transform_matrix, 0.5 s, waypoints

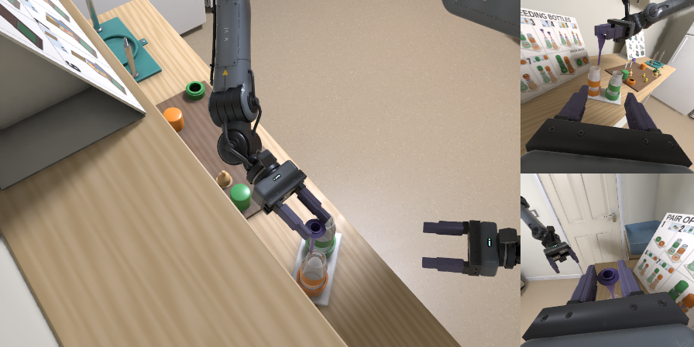R 489 -159 251, 28 94 -17, 96 -29 1, 39. L 379 44 181, 33 -92 -21, -94 -34 0, 66. Base. Camera 977 -1 1197, -47 -27 -84, -50 86 1
right matrix: 0.045 0.958 0.284 0.489 0.169 -0.288 0.943 -0.159 0.985 0.006 -0.174 0.251; gripper: 0.039
left matrix: 0.071 -0.940 0.333 0.379 -0.200 -0.340 -0.919 0.044 0.977 -0.001 -0.212 0.181; gripper: 0.066
base: 0.000 0.000 0.000

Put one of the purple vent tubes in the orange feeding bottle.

right matrix: 0.045 0.957 0.285 0.493 0.170 -0.289 0.942 -0.143 0.984 0.006 -0.176 0.199; gripper: 0.037
left matrix: 0.071 -0.940 0.332 0.379 -0.200 -0.340 -0.919 0.044 0.977 -0.001 -0.212 0.181
base: 0.000 0.000 -0.001
